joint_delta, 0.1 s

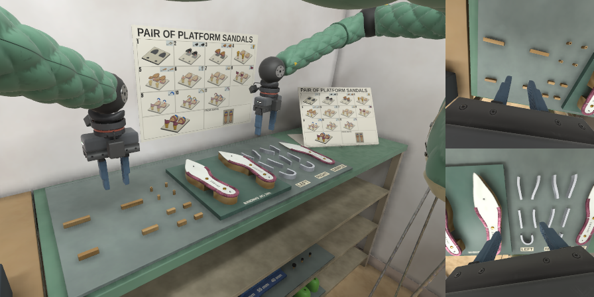R joints 98 45 -116 119 -96 69 -106, 649 -164 162, 0 0 -100, 0 -100 0, 80. L joints 91 62 -110 109 83 -71 37, 709 381 131, 0 0 -100, -19 -98 0, 34. Torso joints 790. Camera 172 621 441, 61 -70 -37, -74 -67 4

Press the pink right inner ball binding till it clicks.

R514560485519497507508500 L508501494502504501499500 T496
